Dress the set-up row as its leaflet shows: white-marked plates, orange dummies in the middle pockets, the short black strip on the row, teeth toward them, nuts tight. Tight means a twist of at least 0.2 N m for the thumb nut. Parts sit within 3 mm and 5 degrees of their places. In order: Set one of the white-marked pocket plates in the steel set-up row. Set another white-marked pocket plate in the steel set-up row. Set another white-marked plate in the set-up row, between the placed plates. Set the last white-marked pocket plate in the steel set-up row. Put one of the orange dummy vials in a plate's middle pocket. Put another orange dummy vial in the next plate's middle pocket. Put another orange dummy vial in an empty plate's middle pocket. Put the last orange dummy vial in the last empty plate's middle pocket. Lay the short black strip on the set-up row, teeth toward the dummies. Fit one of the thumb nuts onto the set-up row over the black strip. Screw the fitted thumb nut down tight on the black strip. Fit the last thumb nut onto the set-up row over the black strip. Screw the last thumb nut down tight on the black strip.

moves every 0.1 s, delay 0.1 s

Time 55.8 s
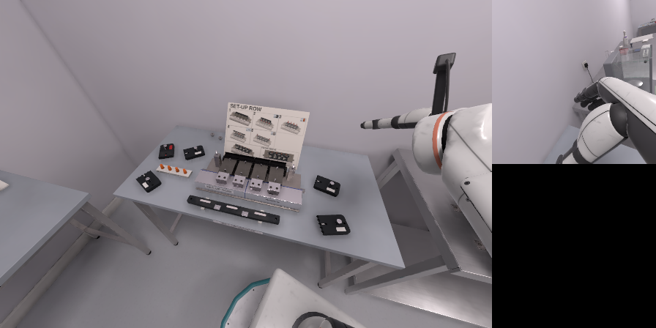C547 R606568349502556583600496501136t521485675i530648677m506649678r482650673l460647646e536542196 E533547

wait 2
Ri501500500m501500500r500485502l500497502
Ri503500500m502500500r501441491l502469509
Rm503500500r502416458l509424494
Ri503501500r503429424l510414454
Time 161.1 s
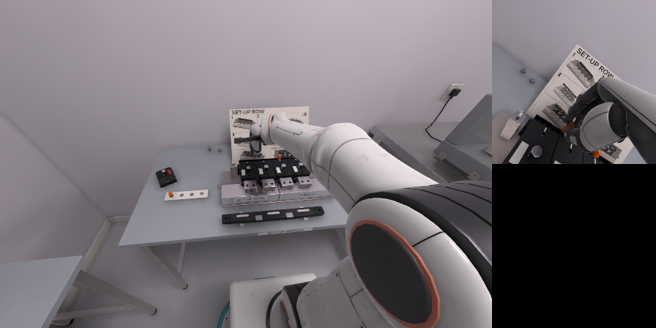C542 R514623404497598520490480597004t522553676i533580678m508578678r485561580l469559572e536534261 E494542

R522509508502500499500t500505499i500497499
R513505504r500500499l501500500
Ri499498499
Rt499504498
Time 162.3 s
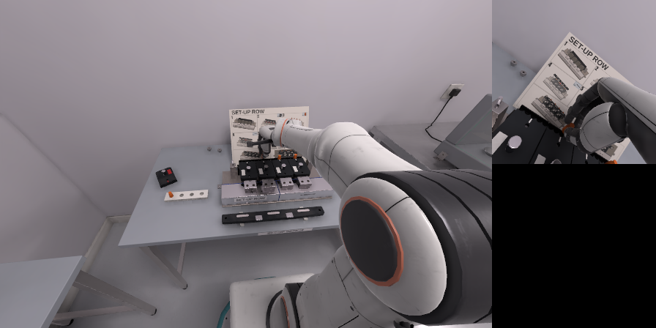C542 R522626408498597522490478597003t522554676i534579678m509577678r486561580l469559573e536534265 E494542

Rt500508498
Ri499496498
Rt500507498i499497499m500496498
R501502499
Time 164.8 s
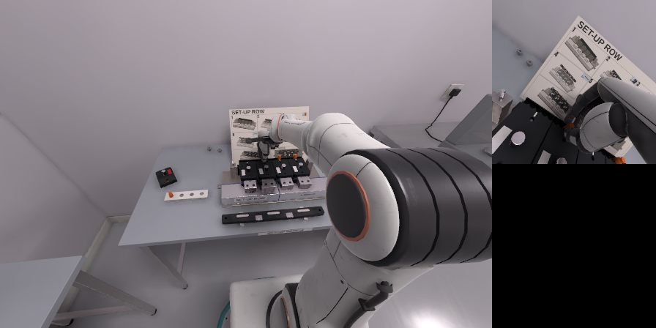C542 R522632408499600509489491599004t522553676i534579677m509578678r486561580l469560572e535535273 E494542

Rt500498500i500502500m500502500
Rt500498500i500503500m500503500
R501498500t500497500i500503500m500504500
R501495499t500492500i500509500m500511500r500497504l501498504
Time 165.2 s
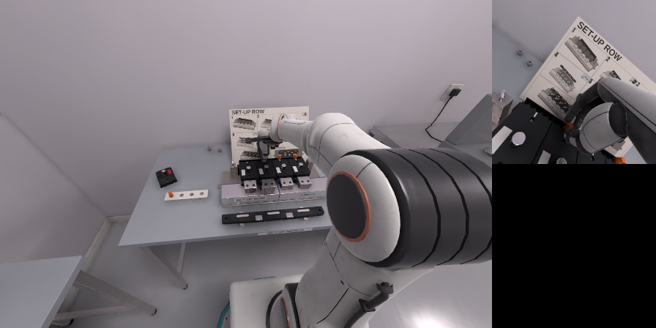C542 R522632408499600509489491599009t521551676i534582678m509580678r486561580l469560572e535535273 E494542

R501490499t500486500i500513500m500515500r500496505
R500483499t500486500i500514500m500515500r500497509l501497508
R500478499r500500506l500499505
R498482498502500501500r500500504l500500505
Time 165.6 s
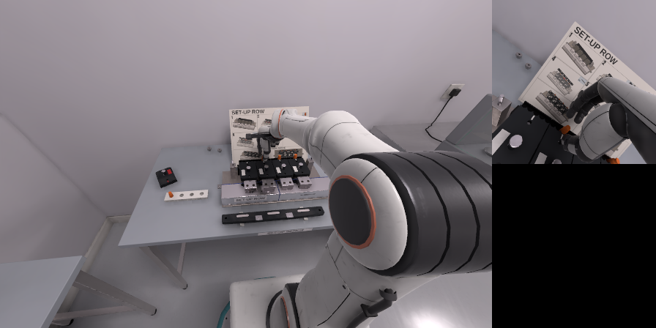C542 R522627408499600509489491599038t521537676i534596678m509596678r486557587l469556579e535535272 E494542

R495488497504500501500r500500503l501500502
R490488494507500501500r500500503l501500502
R484485490509500502500r500500503l501500502
R475485487510500503500r500500503l500500502
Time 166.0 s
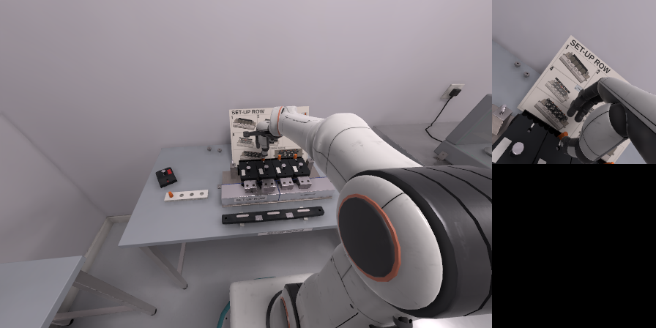C542 R518621407498599517490483598043t521535676i534599678m509599678r486557591l470557582e536534266 E494542

R468487485509500503500t500499500l500499502
R460491483506500504500
R455496482502499504500l501499501
R452499481500499504500
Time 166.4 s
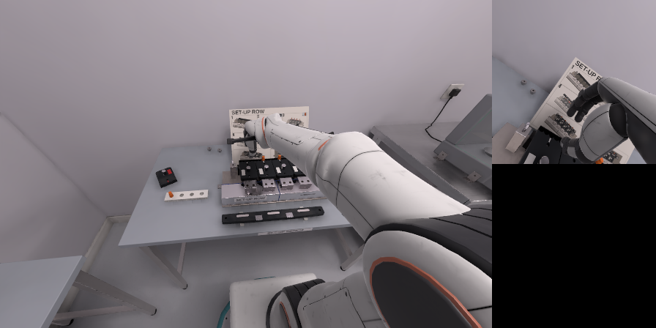C542 R503616401493596528491471595043t521534676i534599678m509599678r486557594l469556584e537535256 E494542

R450500480500500505500
R450500481500500505500
R450501481499499504500
R450502481499499504500
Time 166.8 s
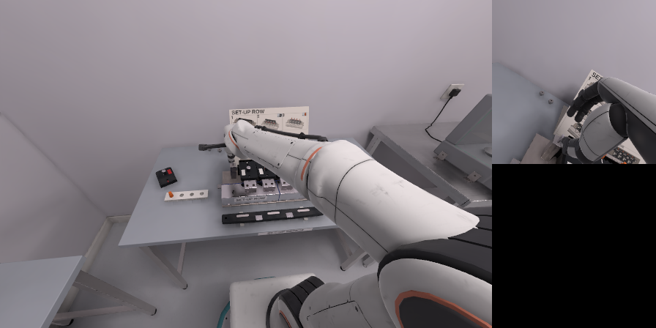C542 R481615393488595529492470595043t521534676i534599678m509599678r486557594l470555585e540535254 E494542

R451504481499499504500
R453507482498499502500
R453511482497500501500
R453517483495500499500
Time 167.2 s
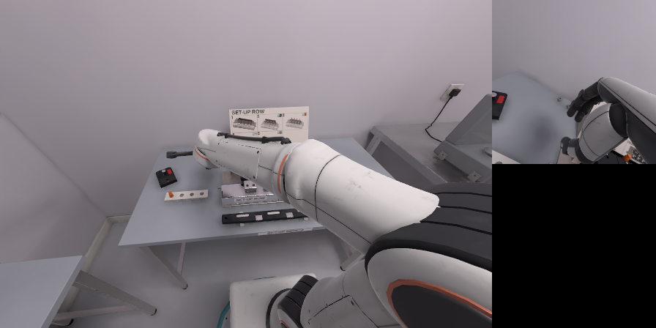C542 R459618385485595527493471596043t521534676i534599678m509599678r486557594l470555585e539534259 E494542

R454521484494500497500
R455522485494500496500
R455523484494499496500
R456523484494499496500
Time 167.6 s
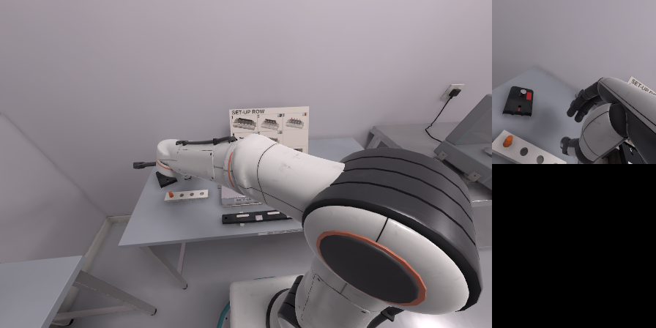C542 R439627377491598520493480598043t521534676i534599678m509599678r486557594l470555585e529535269 E494542

R457523485494500496500
R462520487495500497500
R467516488495499497500
R478510491
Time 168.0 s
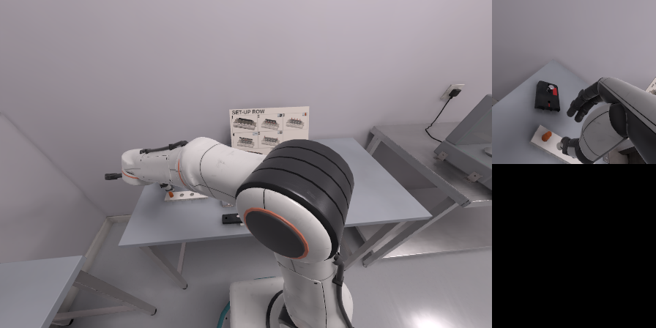C542 R422637370498599511492488599043t521534676i534599678m509599678r486557594l470555585e514539278 E494542

R486507495498499499500
R494503498
R499500499
hold
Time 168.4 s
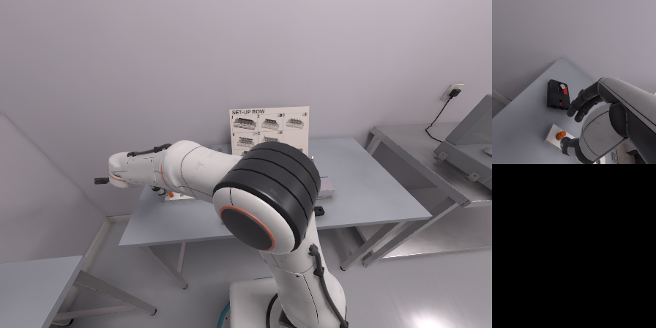C542 R416640368500600509491491599043t521534676i534599678m509599678r486557594l470555585e507541280 E494542

hold
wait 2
R502499500
R502498500
R502498500
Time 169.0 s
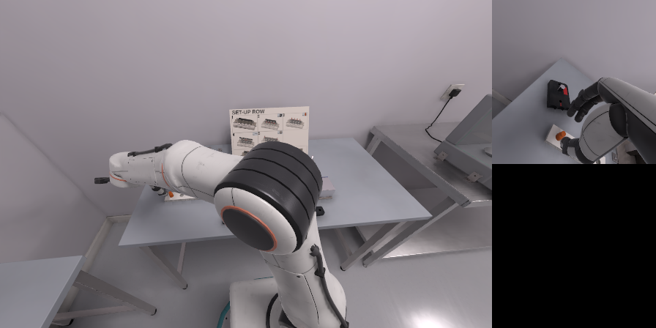C542 R416640368499600509490491599043t521534676i534599678m509599678r486557594l470555585e507541280 E494542

hold
hold
hold
R502509498t500504500i500497500m500495500
R502518497
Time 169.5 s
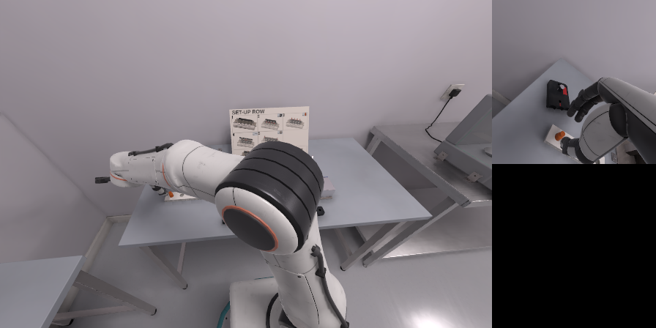C542 R416640369499600509491491599043t521534676i534599678m509599678r486557594l470555585e508541280 E494542

R502521497i500497500m500495500
R501517498t500503500i500497500m500495500
R502512499t500503500i500497500m500495500
R501508499i500497500m500495500
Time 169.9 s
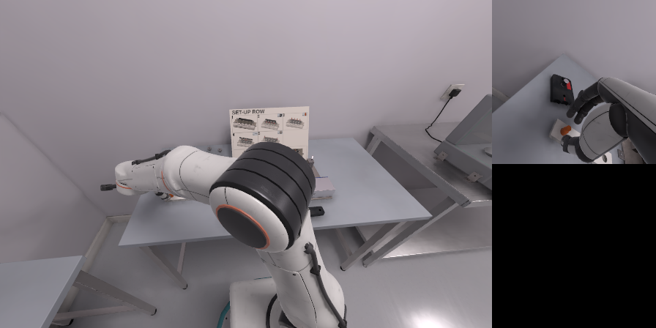C542 R417648368500600509491491599034t521538676i534595678m509592678r486557594l470555585e505542281 E494542

R501503500t500503500i500497500m500495500
Rt500503500i500497500m500495500
Rt500503500i500497500m500495500
Rt500503500i500496500m500495500
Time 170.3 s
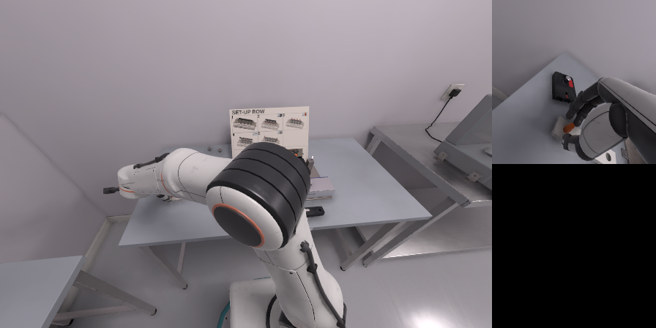C542 R417650368500600509491491599026t522541676i534591678m509586678r486557594l470555585e505542282 E494542

Rt500503500m500495500
R501499499t500504500i500496500
Ri500496501
Rt500504500
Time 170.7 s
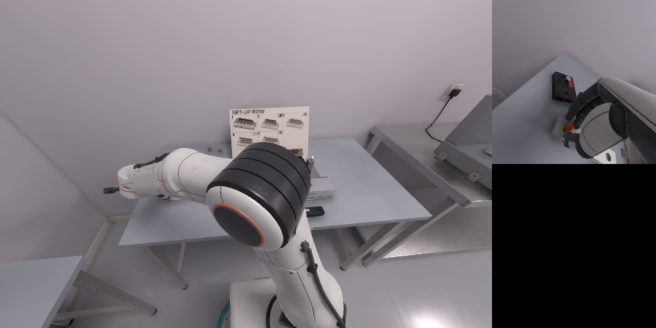C542 R417650368499600509491491599017t522545676i534587678m509580678r486557594l470555585e505542282 E494542

Rt500504500i500495500
Ri500494499
Rt499504501
Rt499504500
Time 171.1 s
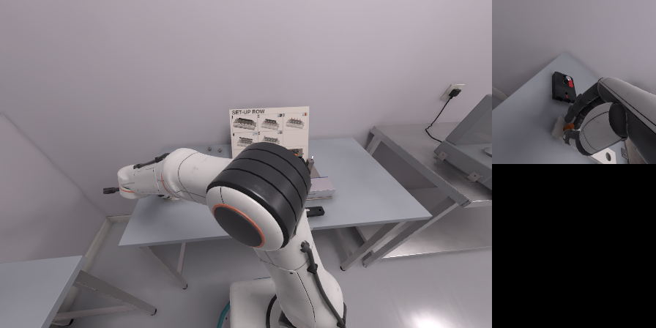C542 R417650368499600509491491599009t522550676i534581678m509579678r486557594l470555585e505542282 E494542

Rt500501500i499500500m500499500
R501498500t501507497i499496499m500495498r500500498l500500498
R501493500t502513495i498493497m499492496r500500496l501500496
R501485500r500500496
